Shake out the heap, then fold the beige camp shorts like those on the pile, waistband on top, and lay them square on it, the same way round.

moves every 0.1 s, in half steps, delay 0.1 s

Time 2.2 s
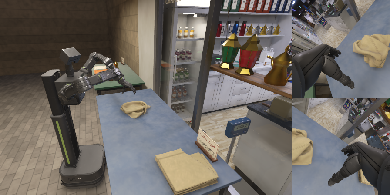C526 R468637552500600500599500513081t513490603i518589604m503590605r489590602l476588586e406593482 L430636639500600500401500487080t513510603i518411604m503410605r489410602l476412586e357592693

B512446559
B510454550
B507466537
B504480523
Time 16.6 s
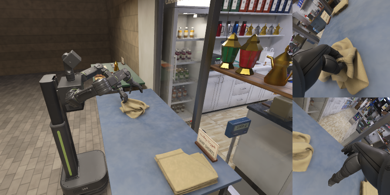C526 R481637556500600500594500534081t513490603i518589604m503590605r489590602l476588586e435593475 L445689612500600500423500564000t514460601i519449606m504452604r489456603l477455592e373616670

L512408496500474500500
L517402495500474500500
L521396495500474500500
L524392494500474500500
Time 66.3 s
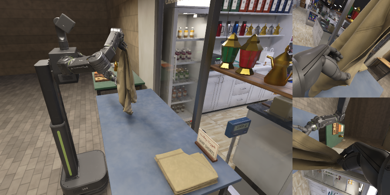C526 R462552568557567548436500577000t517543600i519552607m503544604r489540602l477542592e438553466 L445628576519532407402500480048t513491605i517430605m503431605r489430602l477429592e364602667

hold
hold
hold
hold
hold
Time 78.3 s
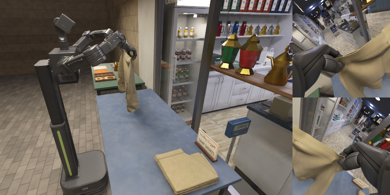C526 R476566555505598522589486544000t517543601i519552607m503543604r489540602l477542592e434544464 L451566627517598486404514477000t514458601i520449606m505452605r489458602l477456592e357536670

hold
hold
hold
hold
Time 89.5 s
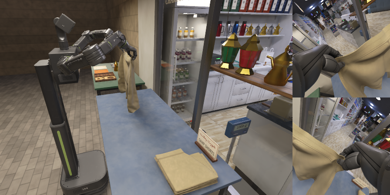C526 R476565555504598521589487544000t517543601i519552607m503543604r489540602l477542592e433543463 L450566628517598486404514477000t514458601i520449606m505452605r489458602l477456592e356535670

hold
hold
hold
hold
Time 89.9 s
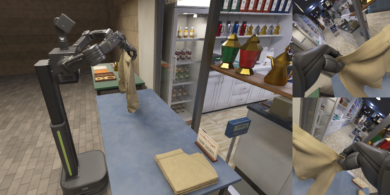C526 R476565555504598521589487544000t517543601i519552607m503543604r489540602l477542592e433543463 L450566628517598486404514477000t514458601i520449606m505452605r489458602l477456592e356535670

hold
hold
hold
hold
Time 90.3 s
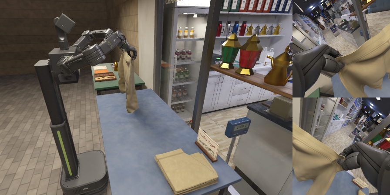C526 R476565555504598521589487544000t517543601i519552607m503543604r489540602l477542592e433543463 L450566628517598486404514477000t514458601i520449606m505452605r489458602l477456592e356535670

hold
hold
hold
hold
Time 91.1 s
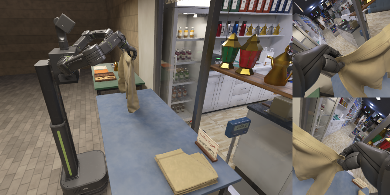C526 R476565555504598521589487544000t517543601i519552607m503543604r489540602l477542592e433543463 L450566628517598486404514477000t514458601i520449606m505452605r489458602l477456592e356535670

hold
hold
hold
hold
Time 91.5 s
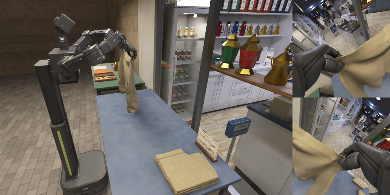C526 R476565555504598521589487544000t517543601i519552607m503543604r489540602l477542592e433543463 L450566628517598486404514477000t514458601i520449606m505452605r489458602l477456592e356535670

hold
hold
hold
hold
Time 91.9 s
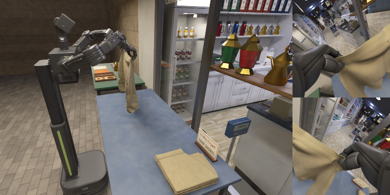C526 R476565555504598521589487544000t517543601i519552607m503543604r489540602l477542592e433543463 L450566628517598486404514477000t514458601i520449606m505452605r489458602l477456592e356535670

hold
hold
hold
hold
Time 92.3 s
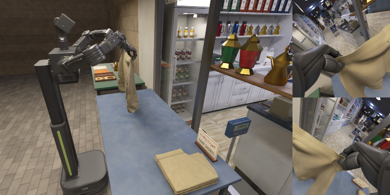C526 R476565555504598521589487544000t517543601i519552607m503543604r489540602l477542592e433543463 L450566628517598486404514477000t514458601i520449606m505452605r489458602l477456592e356535670

hold
hold
hold
hold
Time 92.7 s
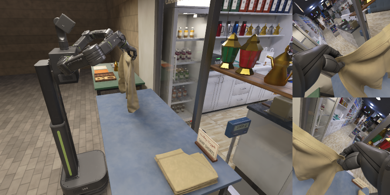C526 R476565555504598521589487544000t517543601i519552607m503543604r489540602l477542592e433543463 L450566628517598486404514477000t514458601i520449606m505452605r489458602l477456592e356535670

hold
hold
hold
hold
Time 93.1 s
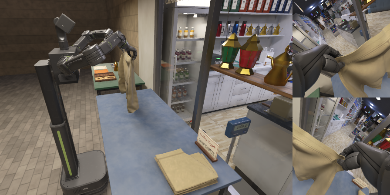C526 R476565555504598521589487544000t517543601i519552607m503543604r489540602l477542592e433543463 L450566628517598486404514477000t514458601i520449606m505452605r489458602l477456592e356535670

hold
hold
hold
hold
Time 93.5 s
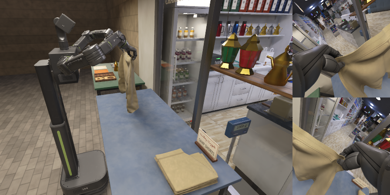C526 R476565555504598521589487544000t517543601i519552607m503543604r489540602l477542592e433543463 L450566628517598486404514477000t514458601i520449606m505452605r489458602l477456592e356535670

hold
hold
hold
hold
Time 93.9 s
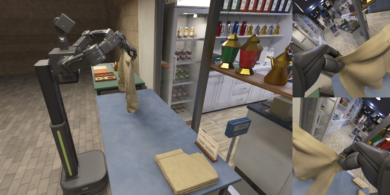C526 R476565555504598521589487544000t517543601i519552607m503543604r489540602l477542592e433543463 L450566628517598486404514477000t514458601i520449606m505452605r489458602l477456592e356535670

hold
hold
hold
hold
hold
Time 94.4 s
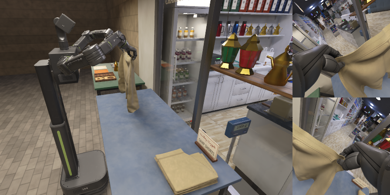C526 R476565555504598521589487544000t517543601i519552607m503543604r489540602l477542592e433543463 L450566628517598486404514477000t514458601i520449606m505452605r489458602l477456592e356535670

hold
hold
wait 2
B500502493
B500506479
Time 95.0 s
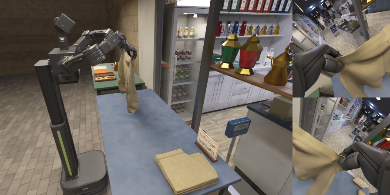C526 R476565555504598521589487544000t517543601i519552607m503543604r489540602l477542592e433543463 L450566628517598486404514477000t514458601i520449606m505452605r489458602l477456592e356535670

B500511462
B501516448
B501519437
B501520431
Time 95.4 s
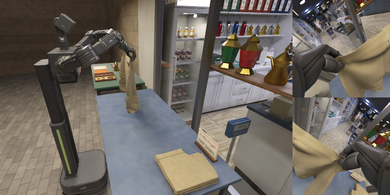C526 R476566547506598521592487537000t517543601i519552607m503543604r489540602l477542592e423543458 L455566622516598485402514485000t514458601i520449606m505452605r489458602l477456592e367535672

B501520430
B502520434
B502517442
B501513454
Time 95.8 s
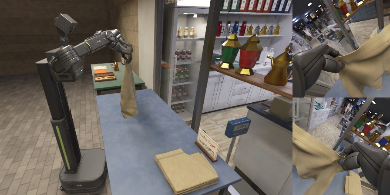C526 R471565528510598519597487518000t517543601i519552607m503543604r489540602l477542592e402543451 L465566606513598482401514504000t514458601i520449606m505452605r489458602l477456592e389535672

B500509470
Li496528486 B500504487
hold
hold
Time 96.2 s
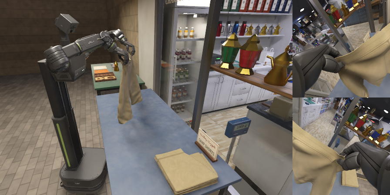C526 R466566518512598518599487506000t517543601i519552607m503543604r489540602l477542592e391543450 L471566595510598481402514516000t514458601i520449606m505452605r489458602l477456592e400535670

hold
hold
hold
hold
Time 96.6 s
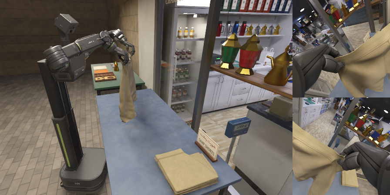C526 R466566517512598518599487507000t517543601i519552607m503543604r489540602l477542592e391543450 L470566595511598481402514516000t514458601i519448606m505452605r489458602l477456592e400535670

hold
hold
hold
hold
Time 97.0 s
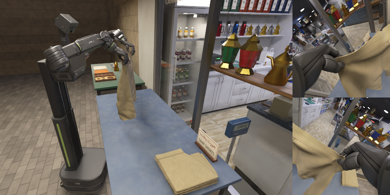C526 R466565518512598518599487507000t517543601i519552607m503543604r489540602l477542592e391543450 L470566595511598481402514516000t514458601i519448606m505452605r489458602l477456592e400535670

hold
hold
hold
hold
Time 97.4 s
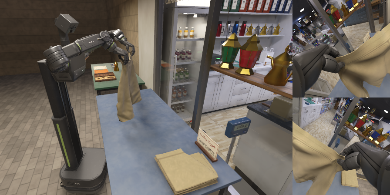C526 R466566517512598518599487507000t517543601i519552607m503543604r489540602l477542592e391543450 L470566595511598481402514516000t514458601i519448606m505452605r489458602l477456592e400535670

hold
hold
hold
hold
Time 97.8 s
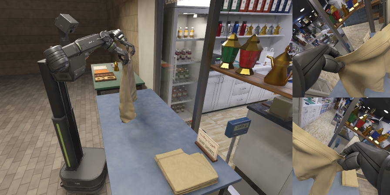C526 R466565517512598518599487507000t517543601i519552607m503543604r489540602l477542592e391543450 L470566595511598481402514516000t514458601i519448606m505452605r489458602l477456592e400535670

hold
hold
hold
hold
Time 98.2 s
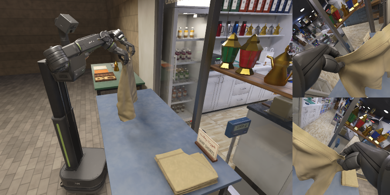C526 R466565517512598518599487507000t517543601i519552607m503543604r489540602l477542592e391543450 L470566595511598481402514516000t514458601i519448606m505452605r489458602l477456592e400535670

hold
hold
hold
hold
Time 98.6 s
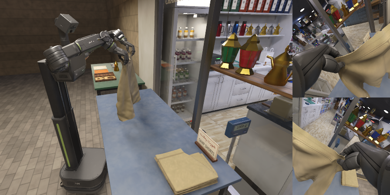C526 R466565517512598518599487507000t517543601i519552607m503543604r489540602l477542592e391543450 L470566595511598481402514516000t514458601i519448606m505452605r489458602l477456592e400535670

hold
hold
hold
hold
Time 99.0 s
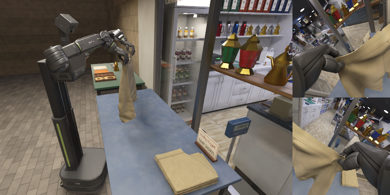C526 R466565517512598518599487507000t517543601i519552607m503543604r489540602l477542592e391543450 L470566595511598481402514516000t514458601i519448606m505452605r489458602l477456592e400535670

hold
hold
hold
hold
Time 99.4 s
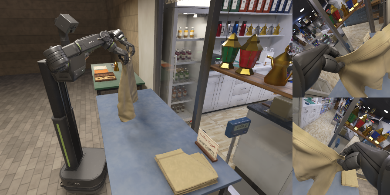C526 R466565517512598518599487507000t517543601i519552607m503543604r489540602l477542592e391543450 L470566595511598481402514516000t514458601i519448606m505452605r489458602l477456592e400535670

hold
hold
hold
hold
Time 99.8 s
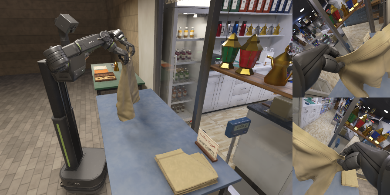C526 R466565517512598518599487507000t517543601i519552607m503543604r489540602l477542592e391543450 L470566595511598481402514516000t514458601i519448606m505452605r489458602l477456592e400535670

hold
hold
hold
hold
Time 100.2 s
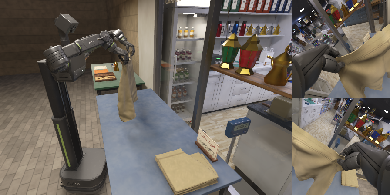C526 R466565517512598518599487507000t517543601i519552607m503543604r489540602l477542592e391543450 L470566595511598481402514516000t514458601i519448606m505452605r489458602l477456592e400535670

hold
hold
hold
hold
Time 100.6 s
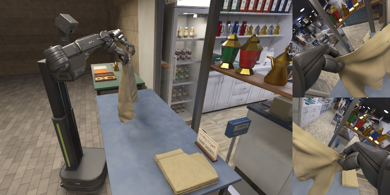C526 R466565517512598518599487507000t517543601i519552607m503543604r489540602l477542592e391543450 L470566595511598481402514516000t514458601i519448606m505452605r489458602l477456592e400535670

hold
hold
hold
hold
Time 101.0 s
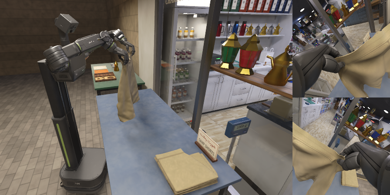C526 R466565517512598518599487507000t517543601i519552607m503543604r489540602l477542592e391543450 L470566595511598481402514516000t514458601i519448606m505452605r489458602l477456592e400535670

hold
R481502523500506506500 L509502520506508500500
R464506546500510510500 L522508539510514498500
R451510568501516516500e526466535 L531512555514522497500
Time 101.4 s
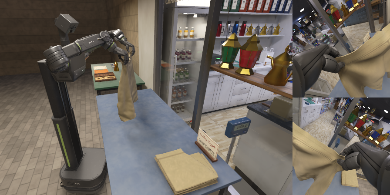C526 R466566518512598518599487506000t517543601i519552607m503543604r489540602l477542592e391543450 L471566596510598481402514517000t514458601i519448606m505452605r489458602l477456592e400536670

R446512579501516518500e522448543 L535512562516524497500
R446514583503518518500e517432553 L535512562518526497500
R446514583503518518500e511422560 L533512558518524497500
R446514579503518518500e507416570 L531514553518524497500
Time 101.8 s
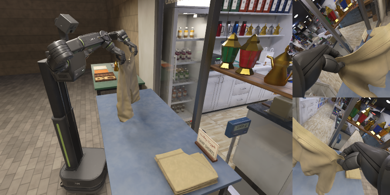C526 R459568529505598518600496498000t517543601i519552607m503543604r489540602l477542592e395536456 L476568604509599488405513530000t514458601i519448606m505452605r489458602l477456592e399539672

R448514579501518518500e506416578 L528514549518524497500
R450514579501520518500e512428580 L526514547518526497500
R452516578501520518500e518444581 L524514545518526497500
R454516580503518518500e514446583 L522514543518526497500
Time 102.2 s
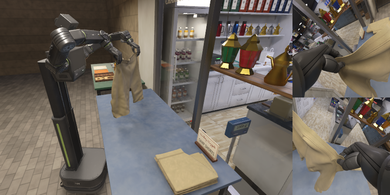C526 R451570542497598519599505488000t517543601i519552607m503543604r489540602l477542592e396523467 L481571613510599496410510543000t514458601i519448606m505452605r489458602l477456592e400542673

R456518580503518518500e512452586 L520514541518524497500
R456516578503518518500e514460585 L518516539518524499500
R456516578503518518500e520472583 L514516537518524497500
R454516578505518516500e522480581 L512516537518526495500
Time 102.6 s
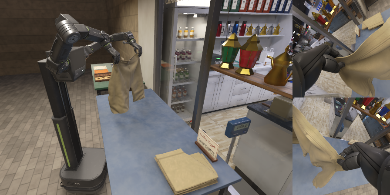C526 R444573555490597521596515478000t517543601i519552607m503543604r489540602l477542592e398515480 L485573620511599504417507555000t514458601i519448606m505452605r489458602l477456592e401544673

R454518582507520514500e520486581 L510518538516526493500
R452520586507520512500e518488585 L510518538516526491500
R450520593507520512500e516490591 L510520536515524489500
R449520597509520512500 L508520534515524489500
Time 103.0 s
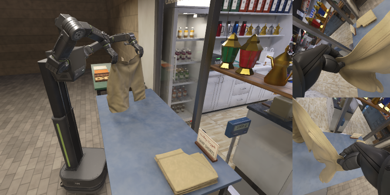C526 R438576566485596524593522470000t517543601i519552607m503543604r489540602l477542592e401512493 L487576626514599510425504566000t514458601i519448606m505452605r489458602l477456592e401546674

R449522599509520512500 L508520532513524489500
R449522601509520512500 L505520530513526489500
R449524601507520512500e517516599 L505520528513526489500
R453524600506520510500e529532595 L503520526515526489500
